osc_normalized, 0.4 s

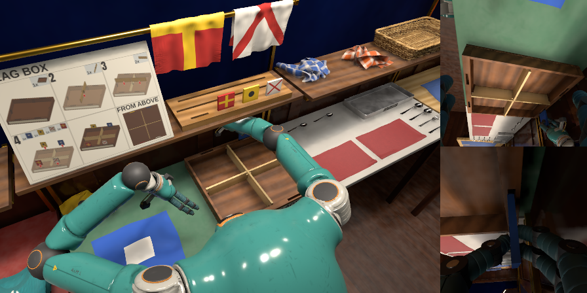R 648 -354 897, 4 -71 -71, 100 2 3, 2, tips 0 -9 145, 12 9 146, -12 9 146. L 360 76 1024, 15 -49 -86, 98 21 5, 126, tips 0 75 145, 12 -74 147, -12 -74 147. Base. Camera -166 224 1795, 61 -34 -71, -48 -88 2

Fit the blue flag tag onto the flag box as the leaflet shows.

[0.002, -0.001, -0.006, 0.002, -0.025, 0.022, 1.00, 0.000, 0.000, 0.000, 0.000, 0.000, 0.000, 0.000, 0.000, 0.000, 0.000, 0.000, 0.000, 0.000, 0.000, 0.000, -1.00, 0.000, 0.000, 0.000, 0.000, 0.000, 0.000, 0.000, 0.000, 0.000, 0.000, 0.000, 0.000]
